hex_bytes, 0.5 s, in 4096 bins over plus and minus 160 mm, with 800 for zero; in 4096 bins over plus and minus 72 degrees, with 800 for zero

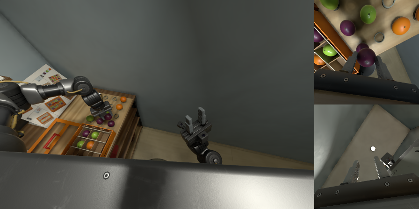R 122 299 158, -29 -94 19, -84 15 -51, 40. L -348 652 342, 0 100 0, 85 0 53, 48. Base. Camera 780, 0 83 56, 100 0 0

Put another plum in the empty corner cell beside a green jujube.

800800800800800800A2341847A84D8008008009DF800800800
